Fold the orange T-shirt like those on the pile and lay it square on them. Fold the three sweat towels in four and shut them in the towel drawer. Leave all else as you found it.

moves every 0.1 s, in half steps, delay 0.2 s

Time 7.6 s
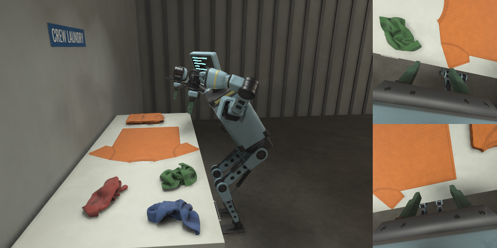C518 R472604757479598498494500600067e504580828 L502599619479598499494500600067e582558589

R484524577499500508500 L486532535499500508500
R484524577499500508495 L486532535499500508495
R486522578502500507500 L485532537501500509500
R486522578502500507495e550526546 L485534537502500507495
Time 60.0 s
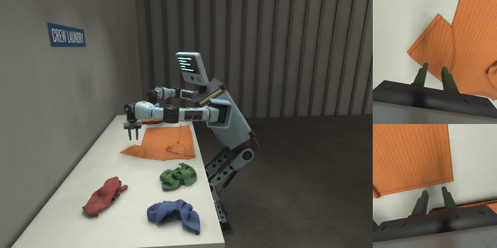C518 R424652779500600500400500494035e477606833 L408652649500600500600500506034e475600612

hold
hold
R494508500 L488508498
R485518499500500500497 L475518498500500500497
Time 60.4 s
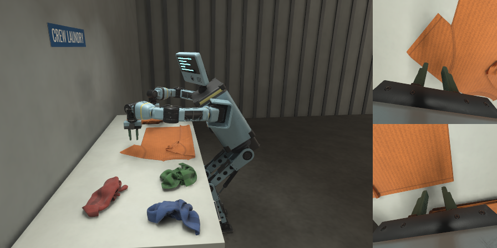C518 R424652779500600500400500494035e477606833 L408652649500600500600500506034e475600612

R477528499 L463528498
R473534497 L453534497
R473536497 L450538498
R473534499500500500497 L451536496
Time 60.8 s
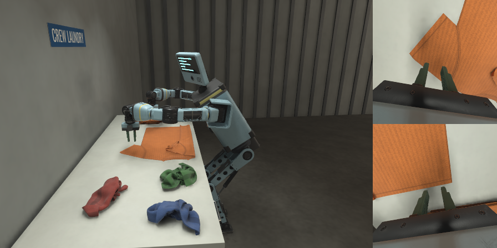C518 R420657779500600500400500494032e475609831 L402657648500600500600500506031e471603619

R475532500 L455532495
R477530499 L459530497
R482526498 L463524498499500502497
R485520499 L473518497
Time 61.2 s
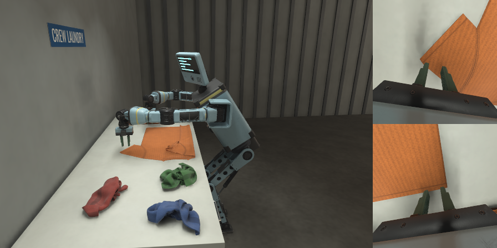C518 R414664779501600500400501494029e472612828 L391664647500600500600500507031e466609634

R489512501 L486510497
R494506500 Le497508546
hold
L502502501498500499500
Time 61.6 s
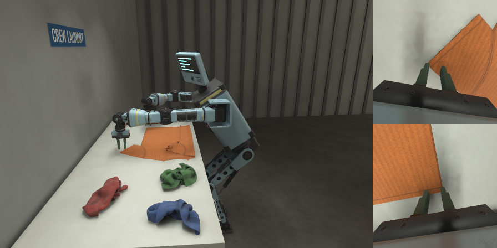C518 R411668779501600500400501494029e471613826 L386668647500600500600500506028e464611648

hold
hold
hold
R502510501 L502510501e502506475
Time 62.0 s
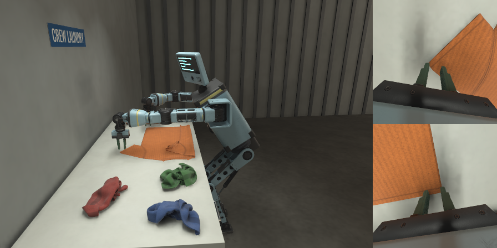C518 R411668778500600500400500494029e471613826 L387668647500600500600500506028e464612648

R505520504 L509520499e506514439
R505524504 L511524498
R504520501 L511520498
R501514503 L508512501
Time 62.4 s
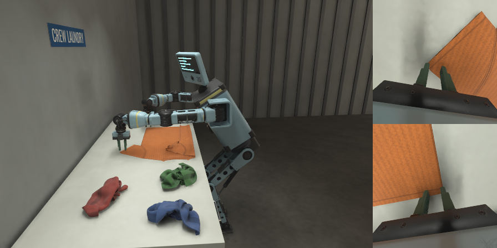C518 R412672779500600500400500494029e472615827 L388671647500600499600500506028e465614639

hold
R500500500
hold
hold
R500502500 L500502500
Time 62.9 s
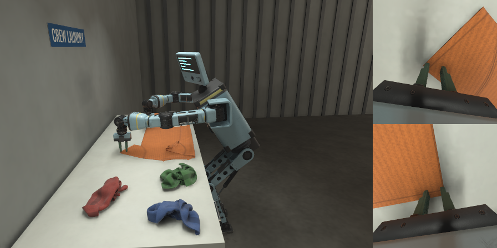C518 R412673779500600500400500494029e472615827 L389673647500600500600500506028e466615636

R500506500 L500506500
R500508500 L500508500
R500506500 L500506500
R502508501 L500506500
R502508501500500500496 L500508500500500500496
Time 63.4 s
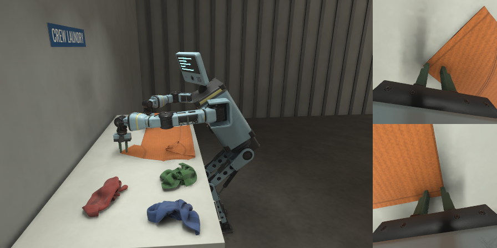C518 R412674779500600500400500494029e472616827 L389674647500600500600500506028e465615636

R502506501
R502506501500500500492 L502508501500500500496
R502508501 L504508499
R504508501500500500497 L504508499501500498497
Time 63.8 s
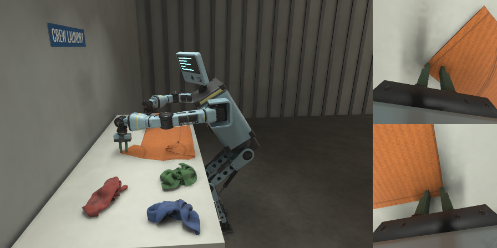C518 R412674779500600500400500494021e472616827 L389674647499600500600501506021e466616636

R504506501
R504506501500500500497 L504508501500500500496
R504508501
R504508501500500500497 L504508499501500498497
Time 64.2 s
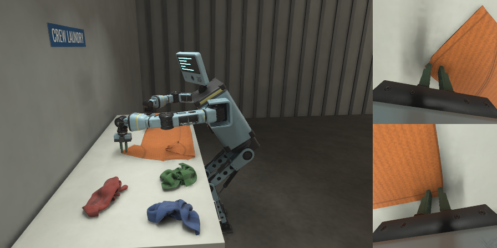C518 R413674779500600500400500494015e473616828 L390674647500600500600500506015e466616634

R504506501 L506508500
R504506501500500500494 L506508500500500500494
R506508500500500500494 L506508500500500500494
R508508501500500500495 L506508500499500497495
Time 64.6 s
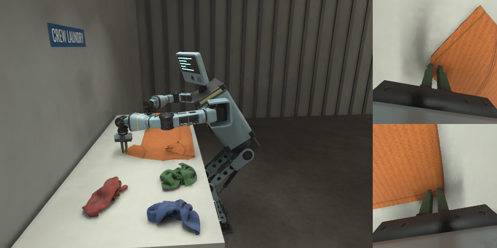C518 R414674779500600500400500494006e473616828 L391674647499600500600501506006e467616631

L506508500499500497500
R502506501
hold
hold
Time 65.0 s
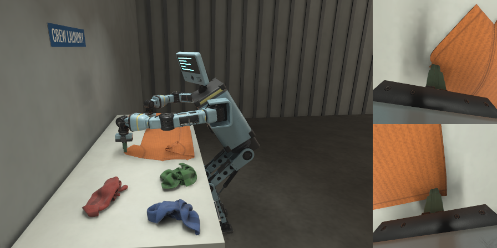C518 R415674779499600500400499494000e474616829 L392674647499600500600501506000e467616630

hold
R499500502 L501502498
R499494502501500498510 L501496498501500498510
R500488500 L500490500
R498482499498500499531 L499486502500500500529
R496486499 L496488501
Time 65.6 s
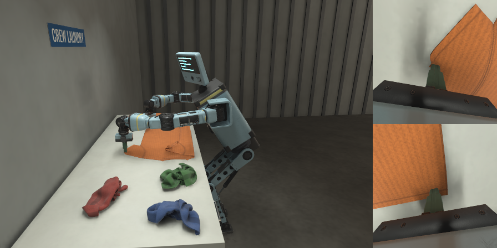C518 R415673779500600500400500494005e473615829 L392673647500600500600500506009e467616630

R496494501501500498516 L492492499500500500516
R496498501 L492496499
R496500499500500500500 L494498500
R498500499 L496500499
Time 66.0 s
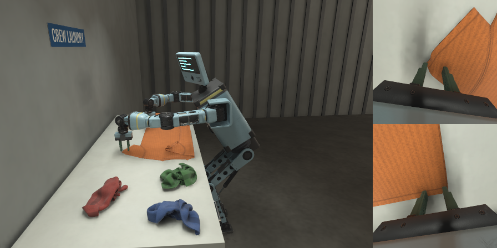C518 R414671779501600500400501494040e473615828 L391671647500600500600500507040e466614633

hold
hold
hold
R500506500 L504506501
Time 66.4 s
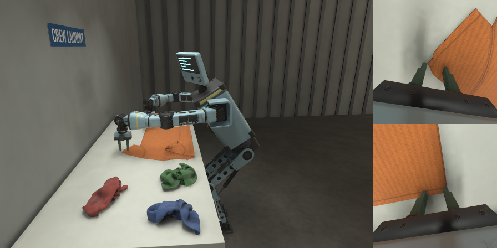C518 R414671779501600500400501494040e473615828 L390671647500600500600500506040e466614634

R501512498 L510512501
R503514499 L513512500
R503512499 L513510500
L508508501
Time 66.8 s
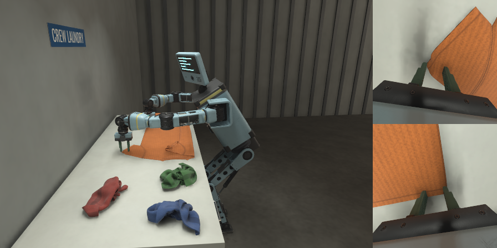C518 R414673779501600500400501494040e473616828 L392673647500600500600500506040e467616630

hold
hold
R500500500
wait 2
R500504500 L500504500
R500506500 L500506500
R500508500 L500508500
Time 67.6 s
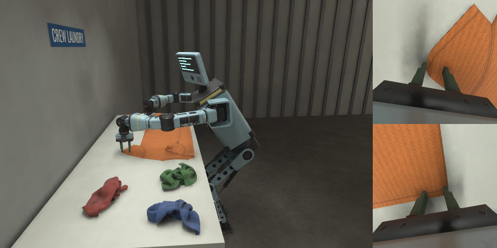C518 R414673779501600500400501494040e473616828 L393674647500600500600500506040e468616629

R500510500 L500510500
hold
R500510500500500500496 L500508500501500498496
R502510501
